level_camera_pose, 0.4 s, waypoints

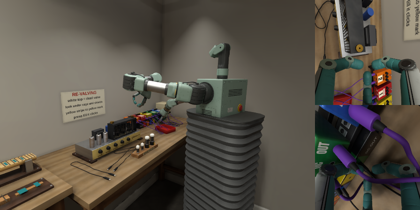R 15 459 1669, -49 82 30, 70 57 -43, 20, tips 0 -17 132, 16 9 133, -15 9 132. L -151 220 1225, -58 82 3, -82 -58 4, 19, tips 0 18 132, 16 -9 132, -15 -9 132. Base. Camera 482, 0 17 98, 100 -1 0
R504615667451582530570557457020t500500500i500500500m500500500 L462555556442582503418442504019t500500500i500500500m500500500 B500500500

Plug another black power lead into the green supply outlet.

R505615666451582530570557457024t500497502i501500500m498501501 L462555556442582503418442504020
